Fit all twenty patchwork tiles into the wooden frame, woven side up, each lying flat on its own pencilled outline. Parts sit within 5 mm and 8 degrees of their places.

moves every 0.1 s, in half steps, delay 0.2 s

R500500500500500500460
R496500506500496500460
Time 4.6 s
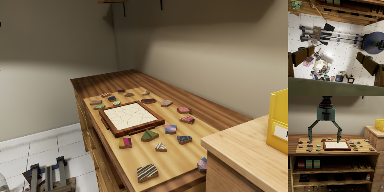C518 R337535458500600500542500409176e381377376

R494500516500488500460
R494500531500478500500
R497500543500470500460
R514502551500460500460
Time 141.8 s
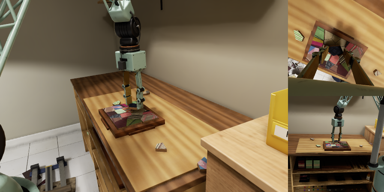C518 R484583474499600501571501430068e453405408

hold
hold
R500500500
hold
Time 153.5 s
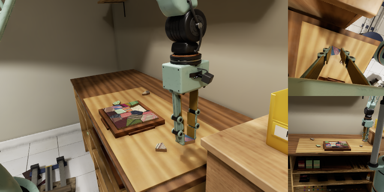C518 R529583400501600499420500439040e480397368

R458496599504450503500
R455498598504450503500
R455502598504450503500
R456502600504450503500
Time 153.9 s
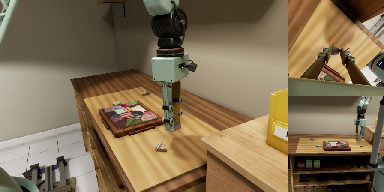C518 R520581420501600498448499415040e473397378

R458502599504450503500
R457500597504450505500
R455500598506450504500
R455502598504450503500
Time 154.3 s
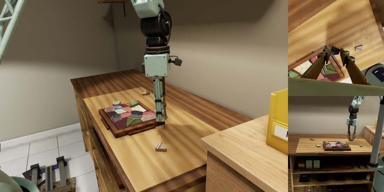C518 R511581441501600498482498402040e467399390

R456502600504450503500
R459502601504450503500
R458502599504452503500
R456500600505452502500
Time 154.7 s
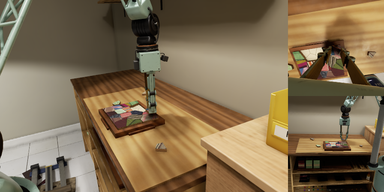C518 R501581464501600498523498403040e461404404

R456502600505450502500
R456502595504450503500
R464506583504456503500
R472512568504464503500
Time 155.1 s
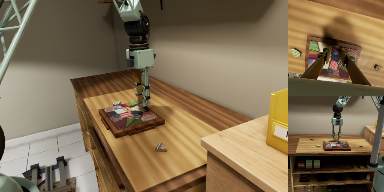C518 R491581484501600498556498417040e456409414

R482514546505476502500
R488516526504486500500
R496508511504494500500
hold
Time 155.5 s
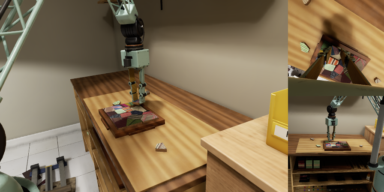C518 R487584495500600499572499430040e454414421

R502500499
hold
hold
hold
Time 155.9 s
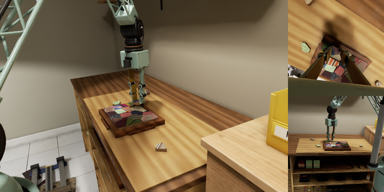C518 R487584495500600500572500431040e454414421

R500504500
R500508500
R500514500
R500518500
R499514503
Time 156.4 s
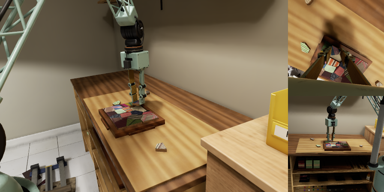C518 R487586495500600500572500431040e454414422

R497506504
R497500504
hold
hold
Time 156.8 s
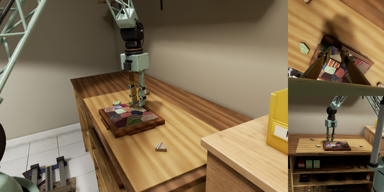C518 R486588496500600500572500430040e454415423

R500500500500500500510
R500500500500500500508
hold
hold
R500498500
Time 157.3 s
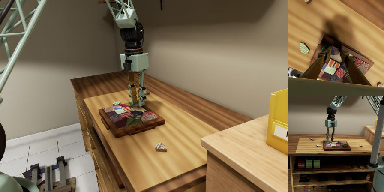C518 R486588496500600500572500430051e454415423

R500488500
R501476497
R503478488500494500500
R505488473500488500500
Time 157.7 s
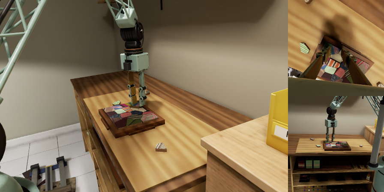C518 R486586496500600500572500430049e454414422

R512496450500478500500
R516498426500472500500
R521500408498468501500
R524500396498468501500
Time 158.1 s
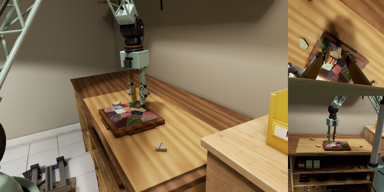C518 R487584490500600500578500437049e454411418

R525498389498468501500
R525498389497468499500
R526500391497468499500
R526500391496468500500
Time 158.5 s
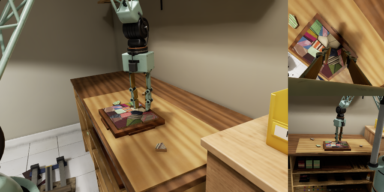C518 R493584466500600502592501460049e458403403

R525500389496468500500
R525498389496470500500
R525500389496470500500
R526500391495468498500
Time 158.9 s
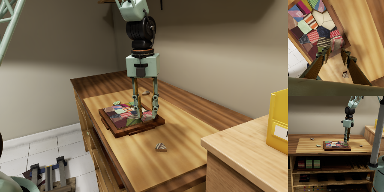C518 R498584443500600502598501483049e462398390

R524502391495468498500
R525506393495468498500
R523514408495472498500
R516520426495478498500
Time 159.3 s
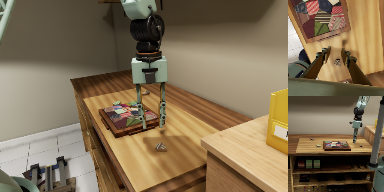C518 R504584420499600502600500506049e466394378

R512522450495486498500
R508520470496490500500
R503512488
hold
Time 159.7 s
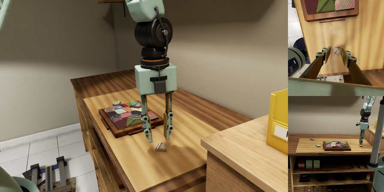C518 R507588406500600502598500520049e472395375

R500500500
hold
hold
hold
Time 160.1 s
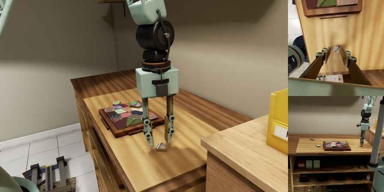C518 R507589405499600500598500522049e472395375

R500512500
R500524500500498500500
R500526500
R500518500
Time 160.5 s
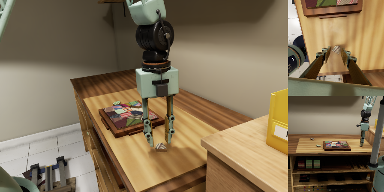C518 R507590405500600500598500522049e474397377

R500510500
hold
hold
R500500500499500498460
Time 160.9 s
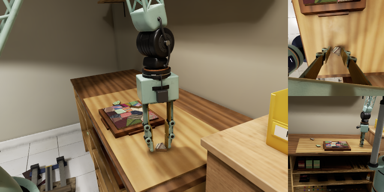C518 R507594405499600500597501523049e476399379

R500500500499500498460
R501500502500500500460
R503500501500500500460
R500500500500500500490
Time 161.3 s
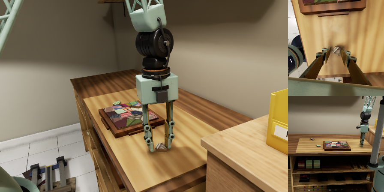C518 R507594405500600500597500523044e476398379

R500500500500500500490
R500498500500500500490
R500486500
R498470501
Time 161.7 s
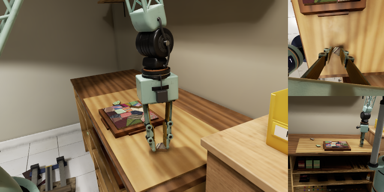C518 R507594405500600500597500523035e476399379

R497458512500498500500
R493458528
R489466552498494501500
R484476574501492502500
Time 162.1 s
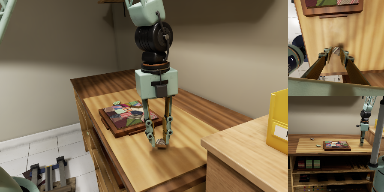C518 R507587407501600500597499523035e469394375

R479484598501492502500
R476490609503492501500
R474498614503492501500
R474500614504492503500
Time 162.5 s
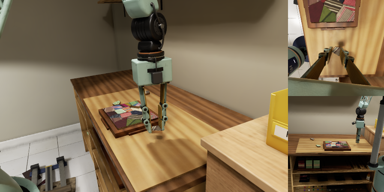C518 R504582420501600499596500528035e464394380

R475500616505492502500
R475502616505492502500
R474502614505492502500
R476502613505492502500
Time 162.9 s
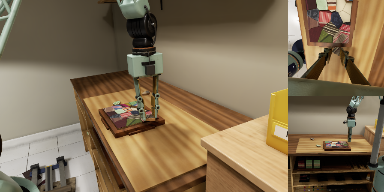C518 R499582444501600498594500533035e460398393

R476502613505494502500
R475504611505494502500
R478508599505494502500
R484512578505494502500
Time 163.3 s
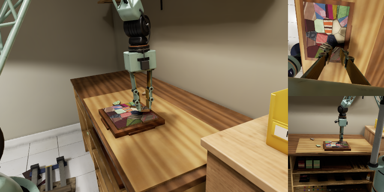C518 R493582471501600498592500539035e456406409

R489514552504496500500
R493514532
R498510514504498500500
hold
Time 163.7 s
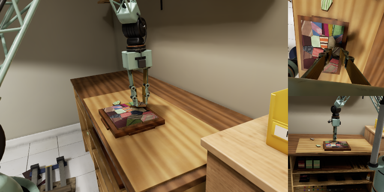C518 R490583485500600498591501542035e455410416

hold
hold
R500512500
R500522500
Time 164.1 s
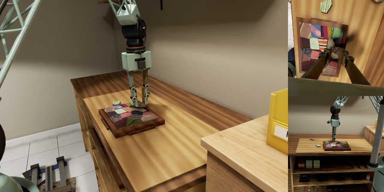C518 R489585486500600500590500543035e456411416

R500524500
R500516500
R500508504
R501504506
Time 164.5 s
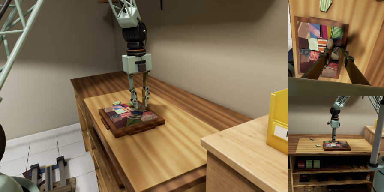C518 R489589486500600500590500543035e457413419

hold
hold
hold
R500500500500500500510
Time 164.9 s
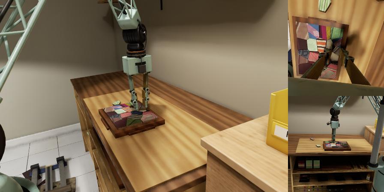C518 R489589487500600500590500543035e457414420

R500500500500500500508
hold
hold
R500494500
R500480500
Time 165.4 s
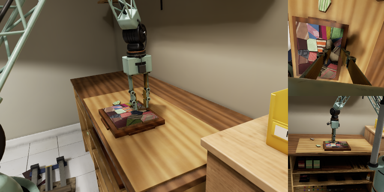C518 R489589487500600500590500543043e457413419

R497472504500504500510
R490472511500508500500
R475484523498514501500
R460492537498520501500
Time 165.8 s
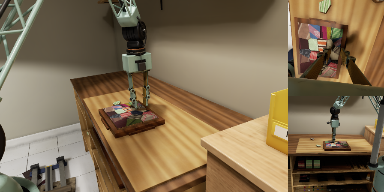C518 R489586487500600500591500542043e456412418

R444498550500524500500
R435502559500526500500
R430500563500526500500
R429500566501526502500
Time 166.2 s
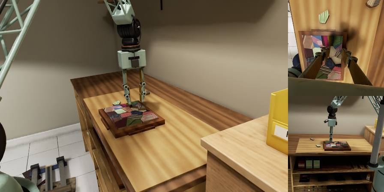C518 R480583496500600500596500527053e449413422

R428500564503526501500
R428506564503526501500
R435512559503524501500
R446516550503522501500
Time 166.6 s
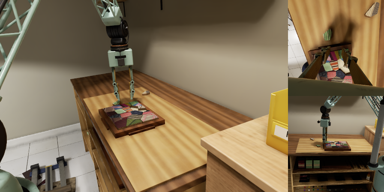C518 R467583508501600499600500510053e442416428

R461522536504516503500
R473522523504510503500
R488516512
R495508504
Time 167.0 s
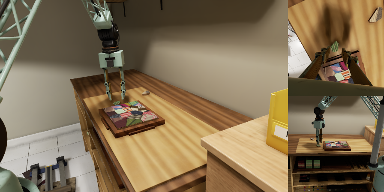C518 R455587519501600499600499494053e436421436

R500502500501500502500
hold
hold
R500510500
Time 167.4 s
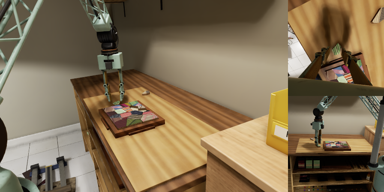C518 R453589520500600500600500492053e435422437

R500520500
R500524500
R500516500
R500508500
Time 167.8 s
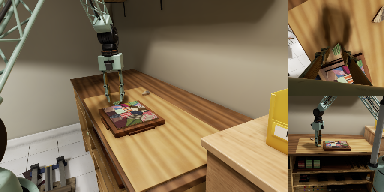C518 R453591520500600499600500492053e436423438

R500504500502500499460
R500502500500500500460
R500500500500500500460
R500502500500500500460
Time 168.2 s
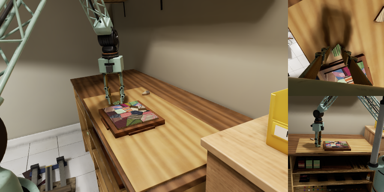C518 R453593520500600500600500492053e436425439

R499500498500500500460
R500500500
R500496500
R500484500
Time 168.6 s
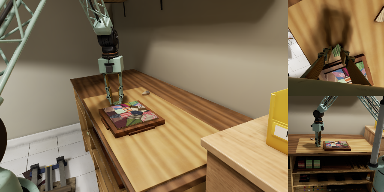C518 R453593520500600500600500492039e436425439

R502470499500498500500
R507460492500486500500
R517458483500472500500
R529464469500454500500
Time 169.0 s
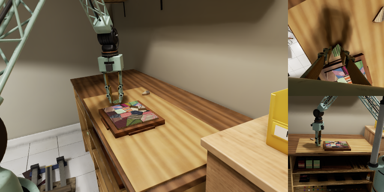C518 R454589520500600500600500493039e436422436

R541474455498438501500
R553484442498430501500
R560490435498430501500
R563492431497430499500
